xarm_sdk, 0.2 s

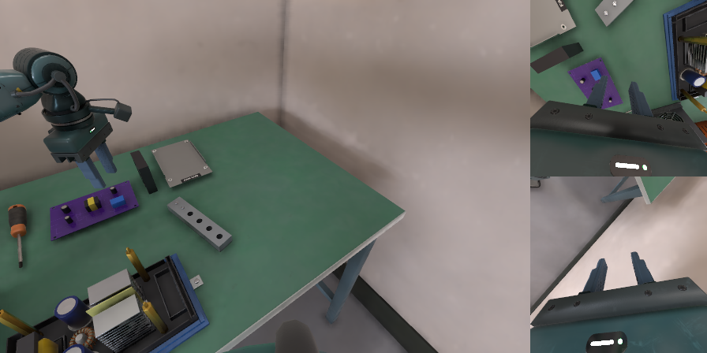R 306 -412 1070, 41 -1 -91, 89 22 40, 43. L 471 383 965, 0 0 -100, -100 -9 0, 39. Base. Head 6 41. Camera 114 8 1299, 75 8 -65, 10 -99 0
right.set_servo_cartesian([305.7, -411.8, 1070.0, 156.1, 5.7, 101.2])
right.set_gripper_position(336)
left.set_servo_cartesian([471.1, 383.3, 965.5, 179.8, -0.2, -84.6])
left.set_gripper_position(300)
base.move(0.0, 0.0, 0.0)
head.move(5.8, 40.6)

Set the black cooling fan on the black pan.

left.set_servo_cartesian([523.3, 393.5, 966.5, 180.2, 0.3, -102.1])
base.move(-0.2, -0.1, 0.0)
